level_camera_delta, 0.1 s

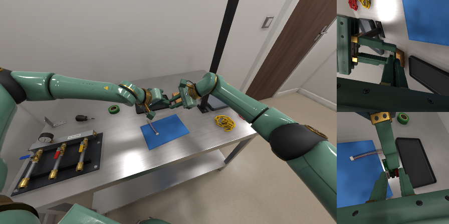R 16 368 431, -73 66 18, -21 -46 86, 24. L -11 355 425, 64 60 48, -74 65 17, 2. Camera 1282, 0 70 71, 100 0 0

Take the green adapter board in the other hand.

R500500499501500500515 L500500500500500500498
